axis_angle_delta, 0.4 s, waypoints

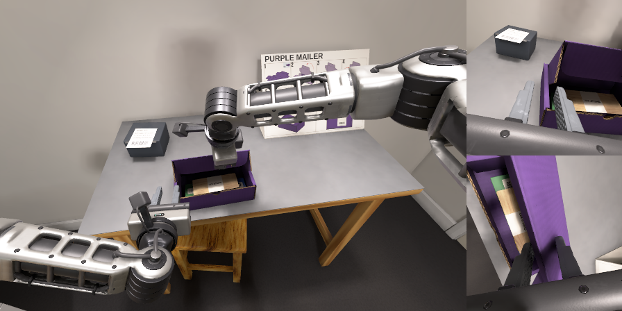R 514 -39 913, 39 2 -92, 92 4 39, 32. L 448 97 884, 96 0 -28, -2 -100 -6, 30. Base. Camera 121 -12 1295, 72 -11 -69, -15 -99 0

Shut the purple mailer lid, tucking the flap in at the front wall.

right position: -1.2 -0.1 -2.0; rotation: 0.06 -1.00 0.00 11.7; gripper: 3.0
left position: 3.0 3.6 0.4; rotation: 0.96 -0.20 -0.19 25.5
base: 0.0 0.0 0.0
